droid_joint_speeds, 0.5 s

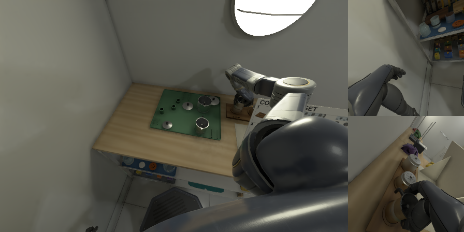R joints 61 82 -110 44 65 -90 123, 414 -635 882, -1 -1 -100, -69 -72 1, 43, tips 3 14 123, 26 72 125, 6 73 125, -11 44 56, -22 42 51. L joints -35 -54 21 75 12 9 20, 139 364 600, 0 -1 -100, -100 -10 0, 96, tips 15 12 123, 21 -106 124, 4 -106 125, -13 -107 122, -28 -104 102. Torso joints 606. Base. Camera 96 -27 1460, 55 -25 -80, -41 -91 0

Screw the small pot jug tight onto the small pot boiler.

[-0.37, -0.11, 0.19, -0.82, 0.13, -0.24, 0.15, 0.70, 0.000, 0.000, 0.000, 0.000, 0.000, 0.000, 0.000, 0.000, 0.000, 0.000, 0.000, 0.000, 0.000, 0.000, 0.000, 0.00, 0.00, 0.00, 0.00, 0.00, 0.00, 0.00, 0.00, 0.000, 0.000, 0.000, 0.000, 0.000, 0.000, 0.000, 0.000, 0.000, 0.000, 0.000, 0.000, 0.000, 0.000, 0.000, 0.000, 0.000, 0.000, 0.000]
